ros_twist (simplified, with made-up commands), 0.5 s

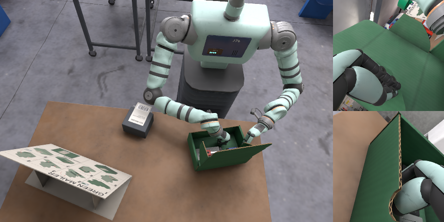R 413 28 14, -1 -5 -100, 22 97 -5, 0, tips 12 42 99, 21 37 104, 3 38 104. L 482 96 141, 54 -35 -77, -52 57 -63, 0, tips 10 -35 103, 18 -38 104, 3 -41 105. Base. Camera 867 -256 1023, -52 1 -86, -5 100 4

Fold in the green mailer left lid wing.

right_twist: {linear: {x: 0.000, y: 0.000, z: 0.000}, angular: {x: 0.00, y: 0.00, z: 0.00}}
right_gripper: {position: 0.000}
right_thumb: {thumb_x: 0.000, thumb_y: 0.000, thumb_z: 0.000}
right_index: {index_x: 0.000, index_y: 0.000, index_z: 0.000}
right_middle: {middle_x: 0.000, middle_y: 0.000, middle_z: 0.000}
left_twist: {linear: {x: 0.059, y: -0.010, z: -0.001}, angular: {x: 0.05, y: -0.03, z: 0.08}}
left_gripper: {position: 0.000}
left_thumb: {thumb_x: -0.001, thumb_y: 0.003, thumb_z: -0.001}
left_index: {index_x: 0.000, index_y: 0.000, index_z: 0.000}
left_middle: {middle_x: 0.000, middle_y: 0.000, middle_z: 0.000}
cmd_vel: {linear: {x: 0.000, y: 0.000}, angular: {z: 0.000}}
